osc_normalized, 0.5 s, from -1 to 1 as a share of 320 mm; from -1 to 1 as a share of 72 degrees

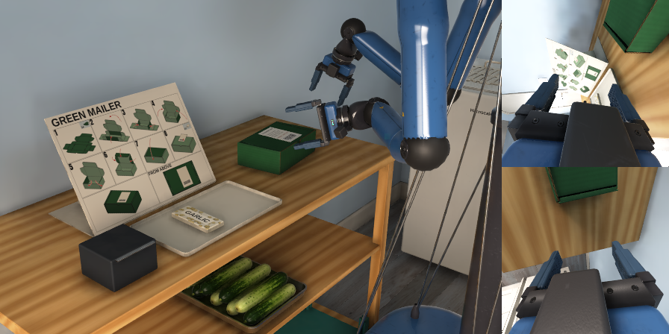R 526 -143 166, 34 5 -94, 93 13 34, 94. L 409 190 168, 85 46 -26, -27 -4 -96, 94. Base. Camera -524 1486 731, 59 -70 -39, -77 -64 0

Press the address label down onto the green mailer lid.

[0.000, 0.000, 0.000, 0.000, 0.000, 0.000, -1.00, -0.004, 0.002, -0.001, 0.000, 0.000, 0.000, -0.99, 0.000, 0.000, 0.000]
